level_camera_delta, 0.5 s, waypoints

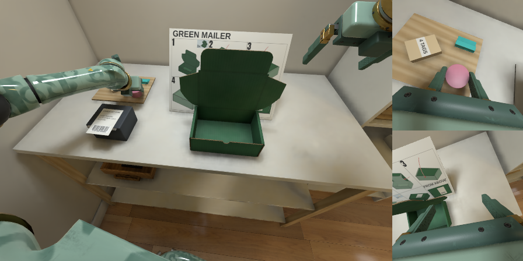R 320 183 357, 10 87 49, 98 0 -21, 110. L -273 438 595, -3 76 65, 100 0 4, 50. Base. Camera 475, 0 77 63, 100 0 0

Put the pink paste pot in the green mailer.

R500500500 L503460488500501500490
